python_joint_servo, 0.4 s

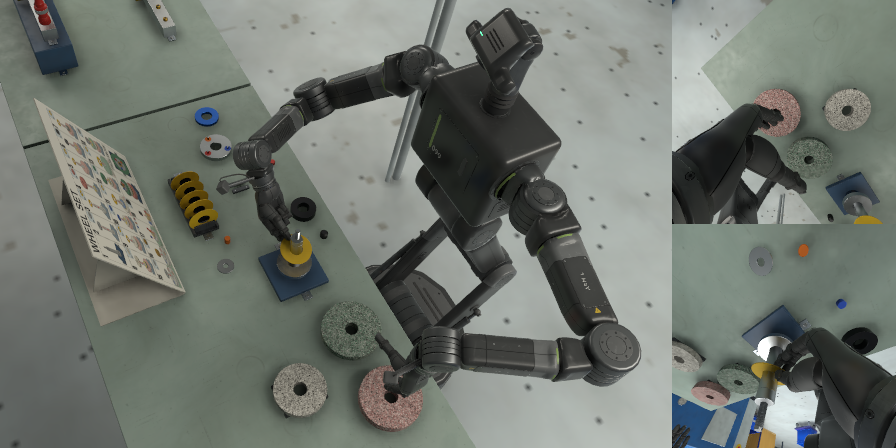R joints 40 36 -40 93 85 -90 115, 426 -93 971, -23 93 -29, 5 -29 -96, 0, tips 15 40 124, 23 53 126, 6 53 125, -10 43 56, -22 42 51. L joints 87 78 -91 110 96 -77 124, 395 319 1046, 8 -75 -65, 0 -66 75, 96, tips 15 12 123, 21 -106 124, 4 -106 125, -13 -107 122, -28 -104 102. Torso joints 392. Base. Camera 849 648 2294, -35 -45 -82, -88 47 11
right.servo_j([0.694, 0.624, -0.706, 1.621, 1.476, -1.562, 2.016])
right.gripper.move(0.000)
right.move_thumb(0.015, 0.040, 0.124)
right.move_index(0.023, 0.053, 0.126)
right.move_middle(0.006, 0.053, 0.125)
right.move_ring(-0.010, 0.043, 0.056)
right.move_little(-0.022, 0.042, 0.051)
left.servo_j([1.520, 1.363, -1.581, 1.926, 1.680, -1.352, 2.170])
left.gripper.move(0.096)
left.move_thumb(0.015, 0.012, 0.123)
left.move_index(0.021, -0.106, 0.124)
left.move_middle(0.004, -0.106, 0.125)
left.move_ring(-0.013, -0.107, 0.122)
left.move_little(-0.028, -0.104, 0.102)
torso.move(0.392)
base.move(0.000, 0.000, 0.000)

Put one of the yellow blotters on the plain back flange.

right.servo_j([0.726, 0.603, -0.803, 1.651, 1.305, -1.581, 2.092])
right.move_thumb(0.015, 0.049, 0.121)
right.move_index(0.023, 0.048, 0.124)
right.move_middle(0.005, 0.048, 0.123)
right.move_little(-0.021, 0.041, 0.051)
